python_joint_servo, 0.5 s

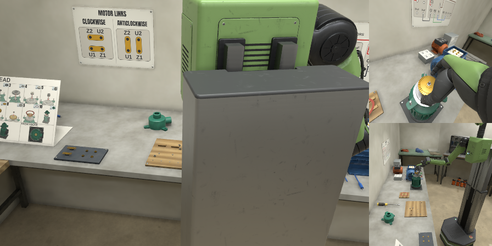R joints 9 33 93 -75 88, 533 -446 216, 36 8 -93, 22 -98 0, 45, tips 15 6 125, 15 87 125, 6 44 73, -10 41 65. Torso joints 923. Base. Camera -490 194 767, 87 -17 -46, -18 -98 2
arm.servo_j([0.150, 0.579, 1.628, -1.314, 1.528])
arm.gripper.move(0.045)
arm.move_thumb(0.015, 0.006, 0.125)
arm.move_index(0.015, 0.087, 0.125)
arm.move_middle(0.006, 0.044, 0.073)
arm.move_ring(-0.010, 0.041, 0.065)
torso.move(0.923)
base.move(0.000, 0.000, 0.000)

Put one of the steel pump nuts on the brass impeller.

arm.servo_j([0.109, 0.641, 1.781, -1.422, 1.641])
arm.move_middle(0.006, 0.043, 0.074)
arm.move_ring(-0.010, 0.041, 0.066)
